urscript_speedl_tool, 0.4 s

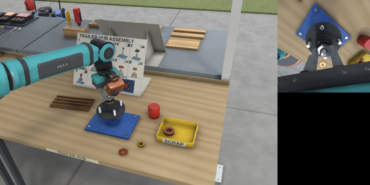R -174 696 945, 0 100 0, 84 0 54, 31. Base. Camera 863, -3 59 81, 100 6 0

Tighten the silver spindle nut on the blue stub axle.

speedl(in_tool([0.000, 0.001, 0.000, -0.01, 0.00, 2.07]), a=5)
rq_move(255)
set_base([0.000, 0.000, 0.000])
